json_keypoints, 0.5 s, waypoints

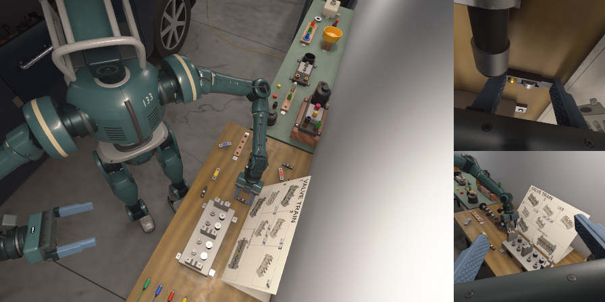R 380 -218 1251, 20 96 -18, 92 -12 38, 110. L 427 288 837, 22 -36 -91, 85 53 0, 56. Base. Camera 687 -89 1903, -40 36 -84, 55 83 9
{"right": {"points": [355.7, -333.4, 1272.2, 320.1, -209.8, 1226.5, 439.4, -225.7, 1275.8]}, "left": {"points": [400.4, 330.8, 945.5, 459.0, 307.9, 836.5, 394.8, 268.1, 836.6]}, "base": [0.0, 0.0, 0.000]}

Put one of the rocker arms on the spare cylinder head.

{"left": {"points": [386.5, 308.6, 1019.5, 440.8, 283.0, 910.5, 385.1, 248.3, 910.7]}}
